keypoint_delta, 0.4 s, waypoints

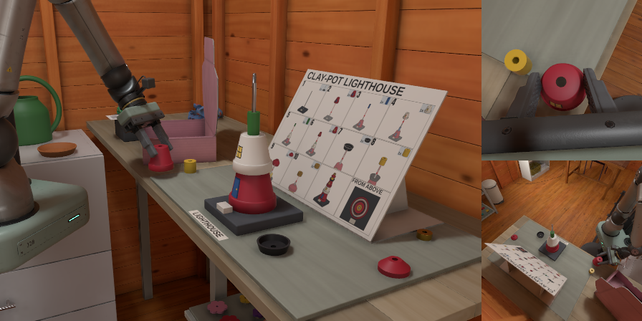R -201 313 1126, 53 79 -32, -52 0 -85, 48. Base. Camera 392, 0 29 96, 100 -1 0

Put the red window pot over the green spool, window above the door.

R499342469494499546542499548 B500500500
